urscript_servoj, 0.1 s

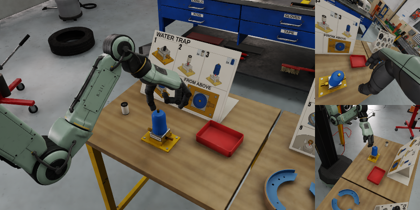R joints -2 13 116 -23 -98 30, 606 -43 237, 0 0 -100, 79 -61 0, 69, tips 20 12 149, 31 101 150, 8 100 150, -13 49 80. Torso joints 805. Camera 76 -555 824, 54 57 -62, 68 -73 -7
servoj([-0.0373, 0.2258, 2.0284, -0.3971, -1.7185, 0.5232])
rq_move(101)
set_thumb([0.020, 0.012, 0.149])
set_index([0.031, 0.101, 0.150])
set_middle([0.008, 0.100, 0.150])
set_ring([-0.013, 0.049, 0.080])
set_torso([0.805])

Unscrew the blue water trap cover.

servoj([-0.1377, 0.2532, 1.9238, -0.4819, -1.7102, 0.6863])
set_index([0.030, 0.101, 0.150])
set_middle([0.008, 0.101, 0.150])
set_ring([-0.013, 0.048, 0.080])
